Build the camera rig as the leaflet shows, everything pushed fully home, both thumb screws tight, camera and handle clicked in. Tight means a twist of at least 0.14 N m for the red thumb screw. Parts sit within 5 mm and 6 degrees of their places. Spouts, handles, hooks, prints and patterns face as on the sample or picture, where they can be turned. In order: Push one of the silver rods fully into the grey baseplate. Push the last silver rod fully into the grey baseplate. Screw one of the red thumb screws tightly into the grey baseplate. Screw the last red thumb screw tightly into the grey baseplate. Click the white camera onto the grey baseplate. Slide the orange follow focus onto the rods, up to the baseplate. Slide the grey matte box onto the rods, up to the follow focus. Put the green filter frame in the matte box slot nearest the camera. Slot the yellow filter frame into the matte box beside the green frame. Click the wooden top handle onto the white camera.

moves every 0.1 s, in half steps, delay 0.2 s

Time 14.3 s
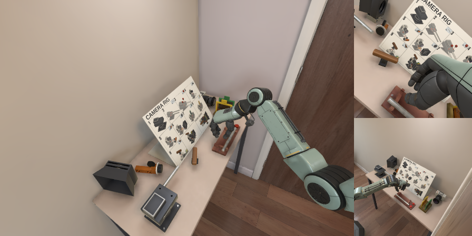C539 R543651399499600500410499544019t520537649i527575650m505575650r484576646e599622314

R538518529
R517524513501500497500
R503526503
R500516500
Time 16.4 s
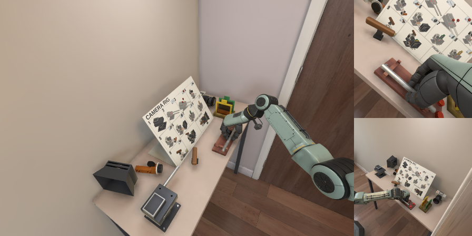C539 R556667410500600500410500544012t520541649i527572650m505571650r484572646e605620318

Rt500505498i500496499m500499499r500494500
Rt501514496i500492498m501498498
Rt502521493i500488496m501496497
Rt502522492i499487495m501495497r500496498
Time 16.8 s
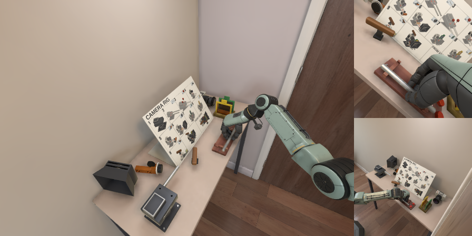C539 R556667410500600500410500544010t520541649i527571650m505569650r484566646e605620318

Rt501521493
Rm500495498
hold
hold
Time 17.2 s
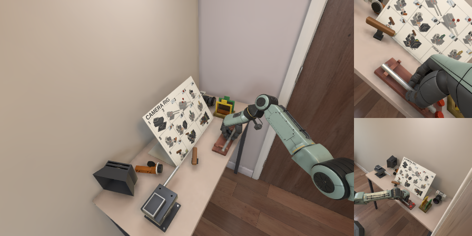C539 R556668410500600500410500544008t520542649i527571650m506569649r483565645e605620318

R500482500
R500464500
R494464496
R487472488
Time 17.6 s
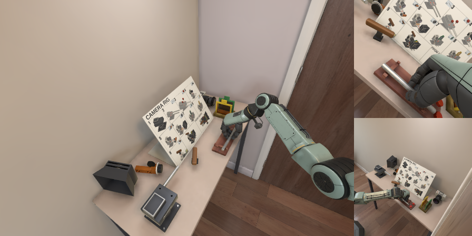C539 R556665410500600500410500544008t520543649i526571650m505569649r483565645e605620318

R474472475
R459468461
R443466446
R431466437
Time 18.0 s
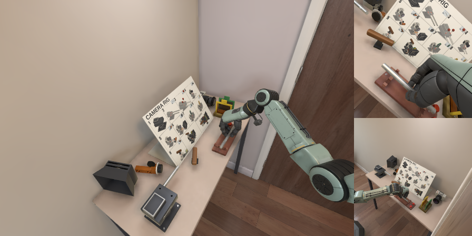C539 R552658406500600500410500544008t520543649i526571650m505569649r483565645e603620317

R427470432
R427474430
R427480430
R425486431
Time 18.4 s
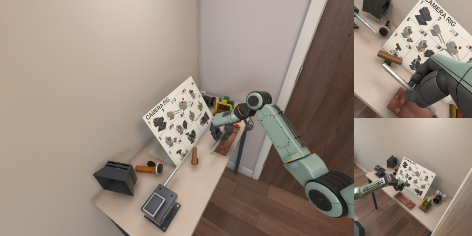C539 R537651391500600501410500544008t520543649i526571650m505568649r483565645e597625309

R424492429
R424500429
R425508431
R427518432498498501500
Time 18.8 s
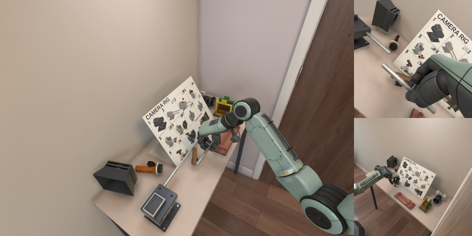C539 R522648378501600500410500544008t520543649i526571650m505569649r483565645e590628301

R436528440
R444532450
R461530463
R476522474
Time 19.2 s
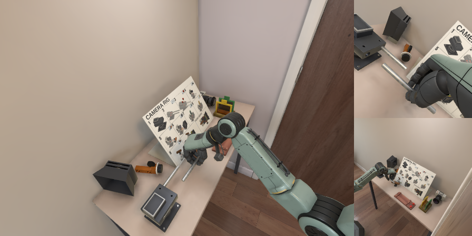C539 R504653361501600500410501544008t520543649i526571650m505569649r483565645e585630294

R482510479
R484502480
R491500486
hold
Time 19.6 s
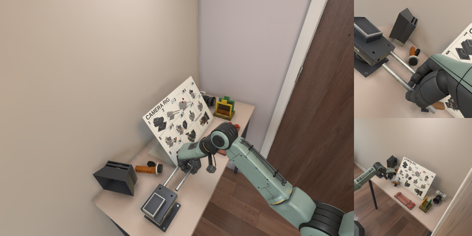C539 R499657356501600500410501543008t520543649i526571650m505569649r483565645e583631289

Rt500520493
hold
hold
R501500497499496503500
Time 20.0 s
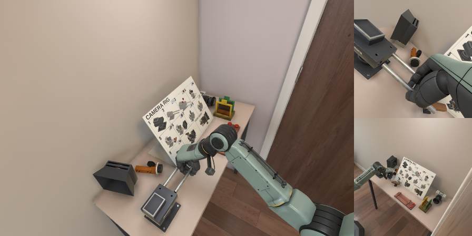C539 R498657354500600500410500543008t520543649i526571650m505569649r483565645e583632288

R501500496499494503500
hold
hold
R496498495
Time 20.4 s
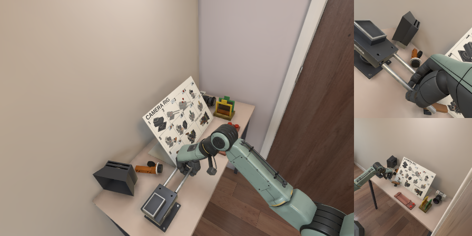C539 R498657353499600499409500541008t520543649i526571650m505569649r483565645e584632289

R492498490501500497500
R492498488
R493498487
R493500487
